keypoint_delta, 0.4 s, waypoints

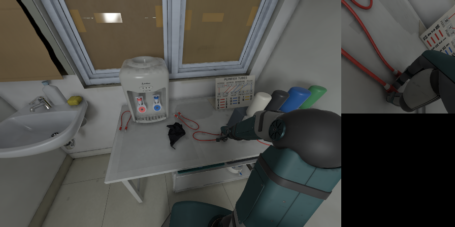R 357 632 457, 21 98 -1, 8 -1 100, 0, tips 15 36 124, 16 59 125, 6 43 70. Base. Camera 1397, 0 66 75, 100 0 0

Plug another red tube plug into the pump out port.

R500497499499500502499500493t504528486i506471486m500500495 B500500500
